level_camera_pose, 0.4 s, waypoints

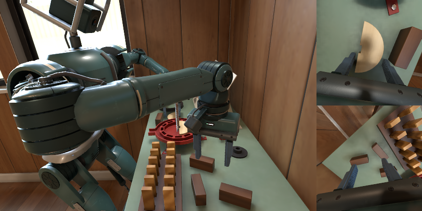R 107 312 390, 0 100 1, -87 0 49, 62. L 36 453 967, -1 98 -18, -100 1 8, 69. Base. Camera 480, -4 38 93, 100 10 0
R527578348500600501413500549062 L509613492499598482400501508069 B500500500

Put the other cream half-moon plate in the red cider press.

L509613492499598482400501508041
